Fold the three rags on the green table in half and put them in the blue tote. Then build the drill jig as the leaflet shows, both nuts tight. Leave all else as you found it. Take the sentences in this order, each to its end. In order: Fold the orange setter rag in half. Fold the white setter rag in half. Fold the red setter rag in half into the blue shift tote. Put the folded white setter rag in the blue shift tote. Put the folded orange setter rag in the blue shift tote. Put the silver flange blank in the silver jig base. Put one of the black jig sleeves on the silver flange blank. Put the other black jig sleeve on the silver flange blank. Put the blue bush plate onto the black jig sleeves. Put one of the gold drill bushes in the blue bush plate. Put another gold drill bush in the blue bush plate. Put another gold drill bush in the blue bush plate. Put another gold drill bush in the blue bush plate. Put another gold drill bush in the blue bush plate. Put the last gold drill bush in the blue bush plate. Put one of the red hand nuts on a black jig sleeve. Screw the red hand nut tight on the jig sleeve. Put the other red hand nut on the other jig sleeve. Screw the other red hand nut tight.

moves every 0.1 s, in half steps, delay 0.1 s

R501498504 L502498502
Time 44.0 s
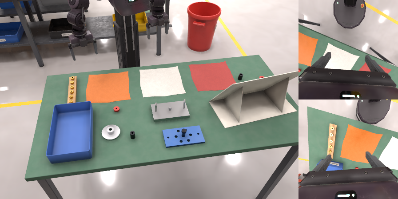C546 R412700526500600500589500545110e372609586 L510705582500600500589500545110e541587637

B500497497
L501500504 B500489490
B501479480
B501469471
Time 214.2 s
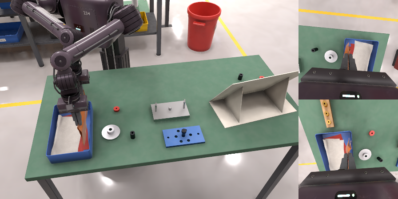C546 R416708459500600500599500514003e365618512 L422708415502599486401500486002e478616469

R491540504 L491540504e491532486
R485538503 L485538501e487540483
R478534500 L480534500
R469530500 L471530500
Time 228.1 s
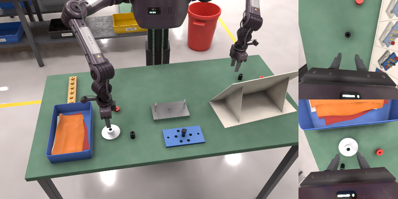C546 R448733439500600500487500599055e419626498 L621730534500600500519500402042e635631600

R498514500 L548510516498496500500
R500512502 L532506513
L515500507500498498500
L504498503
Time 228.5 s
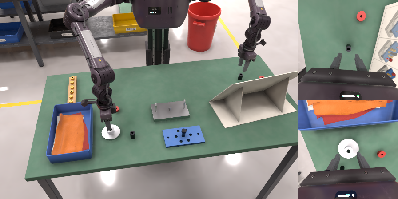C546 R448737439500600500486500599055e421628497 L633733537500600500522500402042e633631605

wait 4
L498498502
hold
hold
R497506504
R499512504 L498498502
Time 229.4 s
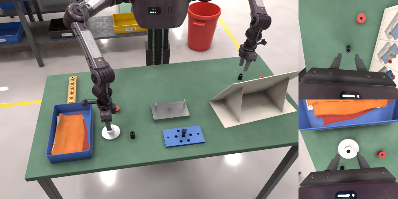C546 R448737439500600500486500599055e421628497 L634733538500600500523500403042e633631604

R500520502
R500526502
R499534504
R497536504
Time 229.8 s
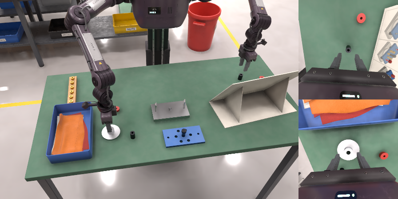C546 R448741439500600500486500599055e422631496 L634733537500600500523500403042e633631604

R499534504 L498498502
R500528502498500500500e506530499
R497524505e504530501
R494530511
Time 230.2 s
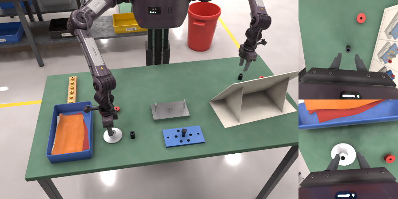C546 R449747438500600498486502599055e423636496 L634733538500600500523500403042e633631604

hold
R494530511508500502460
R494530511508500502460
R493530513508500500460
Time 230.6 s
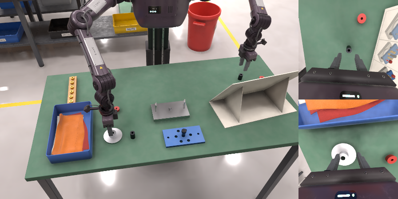C546 R449747438500600496486504599054e422637496 L634733538500600500523500403042e634631603

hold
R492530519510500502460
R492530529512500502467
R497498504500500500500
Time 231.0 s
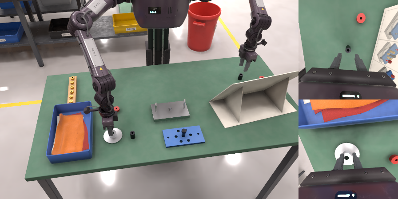C546 R449747435501600495486505599023e422637496 L634733537500600500523500403042e634631604

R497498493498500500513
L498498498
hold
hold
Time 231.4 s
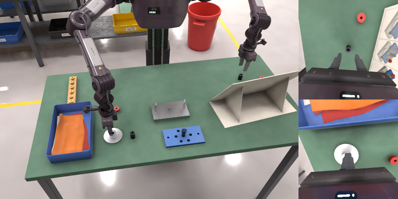C546 R448747435501600494486506599000e422637497 L633733537501600500523500403042e633631604

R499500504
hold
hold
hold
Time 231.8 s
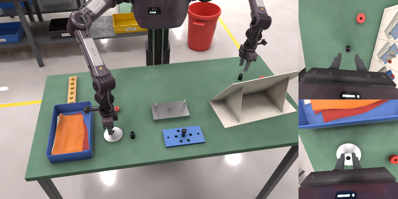C546 R449746435501600494486506599023e422637496 L634733537500600500523500403042e633631604

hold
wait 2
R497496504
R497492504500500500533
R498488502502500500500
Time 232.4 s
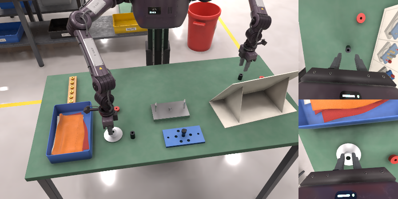C546 R449746435501600495486505599023e422636496 L634733537500600500523500403042e633631604

R500488502506500499500
R502492500508500500500
R504494501506500501500
R502496502504500501500
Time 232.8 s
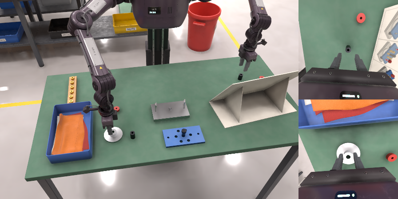C546 R449744435501600498486502599040e424636495 L633733537500600500523500403042e633631604

hold
hold
hold
hold
hold
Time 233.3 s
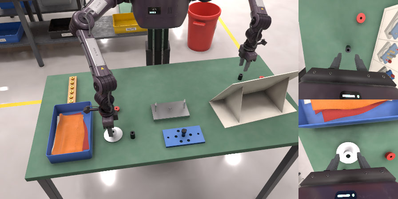C546 R450744435500600500486500599056e425636495 L634733537500600500523500403042e633631604

hold
R500500502
hold
R500500502
R498500502
R498500502
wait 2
R502502502
R504506503
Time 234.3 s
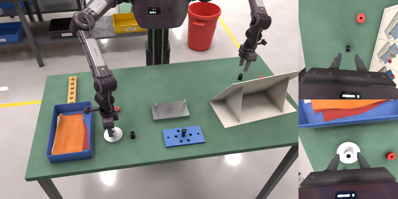C546 R450744435500600500486500599056e426636495 L634733537500600500523500403042e633631604

R505512505
R505516505
R504518503
R500518502
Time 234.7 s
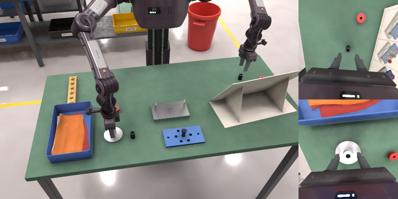C546 R451747435500600500486500599056e427638494 L634733537500600500523500403042e633631604

R500516502
R500510502
R497504504
hold
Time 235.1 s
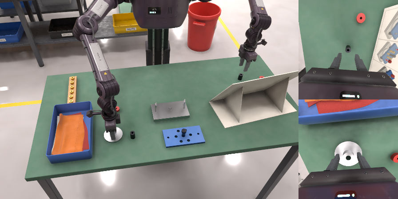C546 R452751435500600500486500599056e429640494 L634733537500600500523500403042e633631604

hold
hold
R498500502500500500460
R498500502500500500460
R500498502500500500460
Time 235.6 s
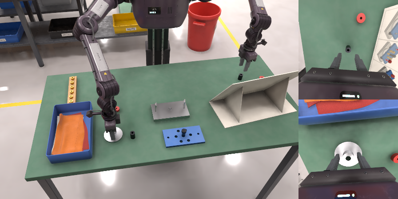C546 R451751435500600500486500599056e429640494 L634733537500600500523500403042e633631604

hold
hold
R497500504500500500460
R497500504498500500490
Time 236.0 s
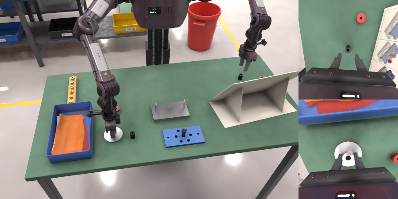C546 R452751435500600500486500599036e429640494 L634733537500600500523500403042e633631604

R497500504498500500490
R498500502500500500490
hold
hold
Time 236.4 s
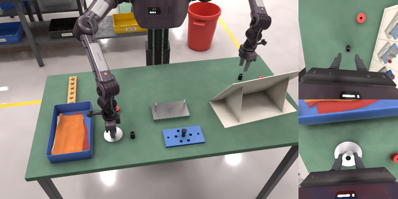C546 R452751435500600500486500599036e429640494 L634733537500600500523500403042e633631604

hold
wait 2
R497488504
R499476504
R502460502
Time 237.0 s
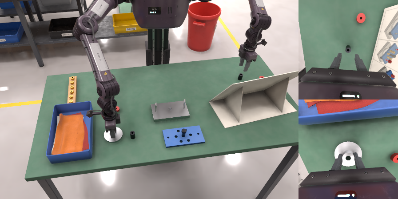C546 R451750435500600500486500599036e428640494 L634733537500600500523500403042e633631604

R505448505
R512438511
R523432515
R536436522e494462501
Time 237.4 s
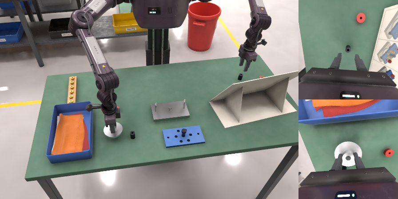C546 R453740436500600500486500599036e424634495 L633733537500600500523500403042e633631604

R546446526e500468500 Le501502494
R555460532e505480497
R561470533e511486494
R564480536
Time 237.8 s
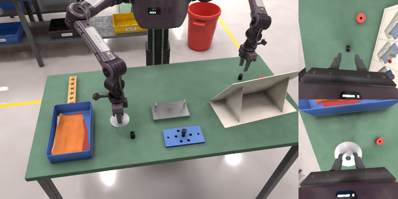C546 R463728441500600500486500599036e423627496 L634733537500600500523500403042e633631604

R566484536
R564488536
R566490536
R566492536
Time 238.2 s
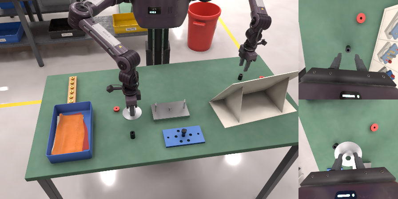C546 R478725449500600500486500599036e427626494 L634733537500600500523500403042e633631604

R566494536
R566496536e540498486
R566498536
R566498536
